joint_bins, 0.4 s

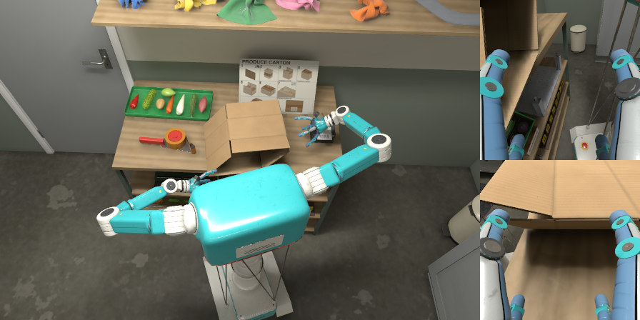R joints 24 96 -43 94 -17 65 -147, 393 -407 163, 18 85 -49, 62 -48 -61, 126, tips 0 -73 123, 72 0 123, 0 72 123, -73 0 123. L joints 32 64 -62 128 -64 26 -118, 277 85 81, -6 -93 -36, -79 -18 59, 126, tips 0 73 123, 73 0 123, 0 -73 123, -73 0 123. Torso joints 471. Base. Camera -575 225 1642, 51 -16 -84, -30 -95 0

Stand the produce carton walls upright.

130 114 114 118 123 123 116 255 128 128 128 128 128 128 128 128 128 128 128 128 131 109 160 71 183 186 91 254 128 128 128 128 128 128 128 128 128 128 128 128 128 128 128 128
